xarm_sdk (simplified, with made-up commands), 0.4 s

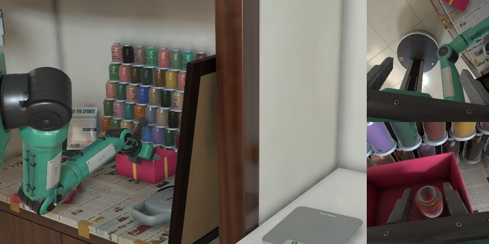R 728 -525 63, 58 -58 -58, -71 -71 0, 50. L 421 -51 543, 0 0 -100, 0 -100 0, 110. Camera -1233 -388 775, 95 -12 -28, -13 -99 -3
right.set_servo_cartesian([728.4, -525.1, 62.6, -179.7, -54.6, -45.2])
right.set_gripper_position(386)
left.set_servo_cartesian([421.3, -51.4, 542.6, -180.0, 0.2, 0.1])
left.set_gripper_position(850)

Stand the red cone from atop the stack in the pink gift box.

right.set_servo_cartesian([728.0, -526.0, 113.4, -179.8, -54.6, -45.2])
right.set_gripper_position(398)
left.set_servo_cartesian([421.5, -51.4, 542.6, -180.0, 0.1, 0.1])
